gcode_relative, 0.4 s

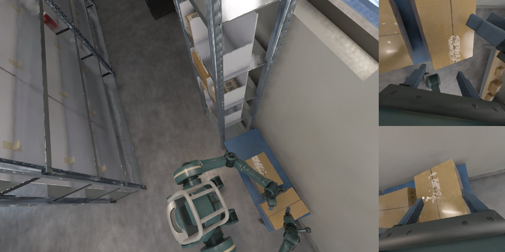R 543 -253 199, 52 29 -80, 6 -95 -30, 93. L 447 -125 220, -11 -35 -93, -32 -87 37, 75. Base. Camera 196 -14 1619, -2 42 -91, 91 -37 -19

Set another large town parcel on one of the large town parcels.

M100 (base) 0.5 -3.4 0.0
